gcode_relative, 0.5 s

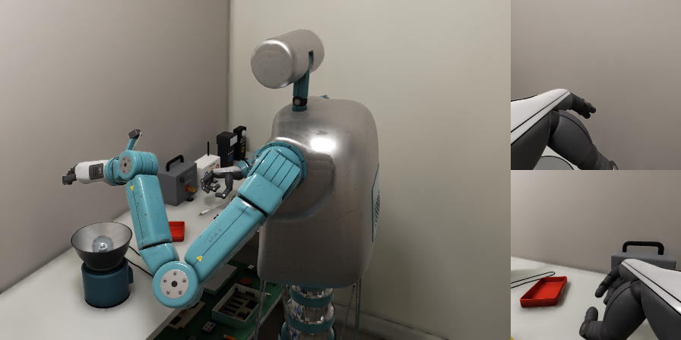R 408 -234 69, 17 73 -67, 97 -1 23, 10, tips 17 29 106, 17 65 108, 6 43 74. L 547 212 314, 45 -70 -55, -84 -54 -1, 96, tips 15 12 123, 21 -106 124, 4 -106 125. Base. Camera -183 1228 878, 26 -87 -41, -95 -30 4

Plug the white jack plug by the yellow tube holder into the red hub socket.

T1 G91 G1 X-29.7 Y-21.8 Z-34.5 A-4.1 B11.4 C0.2 S10.3
